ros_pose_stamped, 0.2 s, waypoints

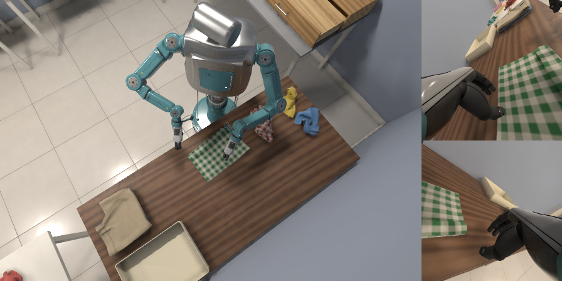R 492 -170 102, 20 4 -98, 98 4 20, 39, tips 15 20 124, 21 73 126, 4 74 125. L 504 132 102, 5 -1 -100, -97 25 -5, 42, tips 15 -18 124, 21 -75 126, 4 -76 125. Base. Camera 859 78 1487, -29 -4 -96, -16 99 0
right_pose: {position: {x: 0.4917, y: -0.1700, z: 0.1025}, orientation: {x: 0.689, y: 0.717, z: 0.083, w: 0.059}}
right_gripper: {position: 0.0389}
right_thumb: {thumb_x: 0.0149, thumb_y: 0.0197, thumb_z: 0.1244}
right_index: {index_x: 0.0212, index_y: 0.0735, index_z: 0.1255}
right_middle: {middle_x: 0.0038, middle_y: 0.0738, middle_z: 0.1255}
left_pose: {position: {x: 0.5039, y: 0.1316, z: 0.1018}, orientation: {x: -0.611, y: 0.792, z: -0.021, w: 0.017}}
left_gripper: {position: 0.0420}
left_thumb: {thumb_x: 0.0152, thumb_y: -0.0182, thumb_z: 0.1242}
left_index: {index_x: 0.0209, index_y: -0.0750, index_z: 0.1255}
left_middle: {middle_x: 0.0038, middle_y: -0.0755, middle_z: 0.1254}
base: {forward: 0.0000, left: 0.0000, turn_left: 0.000}

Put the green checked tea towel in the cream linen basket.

right_pose: {position: {x: 0.4772, y: -0.1295, z: 0.0998}, orientation: {x: 0.729, y: 0.679, z: 0.067, w: 0.049}}
right_gripper: {position: 0.0458}
right_thumb: {thumb_x: 0.0150, thumb_y: 0.0161, thumb_z: 0.1245}
right_index: {index_x: 0.0212, index_y: 0.0771, index_z: 0.1255}
right_middle: {middle_x: 0.0038, middle_y: 0.0774, middle_z: 0.1255}
left_pose: {position: {x: 0.5182, y: 0.1350, z: 0.0991}, orientation: {x: -0.569, y: 0.822, z: -0.016, w: 0.014}}
left_gripper: {position: 0.0463}
left_thumb: {thumb_x: 0.0153, thumb_y: -0.0164, thumb_z: 0.1242}
left_index: {index_x: 0.0209, index_y: -0.0767, index_z: 0.1255}
left_middle: {middle_x: 0.0039, middle_y: -0.0771, middle_z: 0.1254}
base: {forward: 0.0000, left: 0.0002, turn_left: 0.000}
